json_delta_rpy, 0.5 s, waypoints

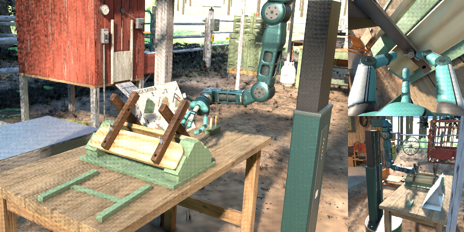R 354 210 147, 3 71 -70, 27 -68 -68, 48, tips 0 -31 152, 30 17 153, -27 15 152. Base. Camera -480 1747 641, 50 -83 -25, -85 -52 4

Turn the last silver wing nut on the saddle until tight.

{"arm": {"position": {"x": -23.1, "y": 4.4, "z": 26.7}, "rotation": {"roll": -0.2, "pitch": 0.2, "yaw": 0.0}, "grip": 0.31, "thumb": {"thumb_x": 0.0, "thumb_y": 0.1, "thumb_z": 0.0}, "index": {"index_x": -1.8, "index_y": -0.7, "index_z": -0.5}, "middle": {"middle_x": -0.3, "middle_y": -0.3, "middle_z": -0.6}}}
